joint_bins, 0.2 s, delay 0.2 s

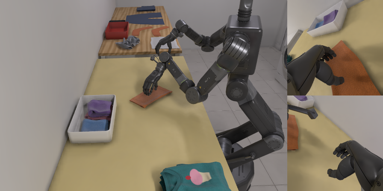R joints 39 35 -29 120 40 -89 23, 474 -159 181, 8 3 -100, 92 38 9, 50, tips 15 14 124, 21 79 125, 4 79 125, -12 80 121, -28 82 109. L joints 28 -2 -32 95 -31 -115 77, 473 133 50, 3 4 -100, -49 -87 -5, 70, tips 15 -4 124, 21 -89 125, 4 -89 125, -13 -89 122, -27 -90 109. Torso joints 304. Base. Camera 55 1353 823, 30 -79 -53, -94 -34 -3

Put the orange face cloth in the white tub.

128 128 128 128 128 128 128 133 128 128 128 128 128 128 128 128 128 128 128 128 128 128 128 128 129 128 128 129 129 129 187 128 128 128 128 128 128 128 128 128 128 128 128 128 128 128 128 128 128 128
